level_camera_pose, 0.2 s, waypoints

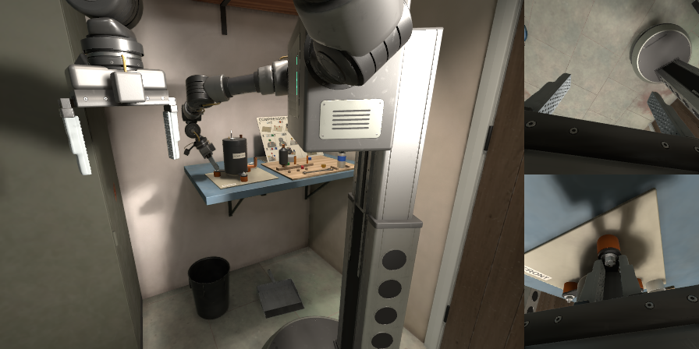R -235 302 1172, 44 89 11, -25 0 97, 22. L -191 73 352, 0 100 0, 74 0 68, 110. Base. Camera 356, -1 28 96, 100 3 0
R441575543544589511475500597022 L452518338500600500574500568110 B500500500

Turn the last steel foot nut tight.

R441575543535589528437500578022
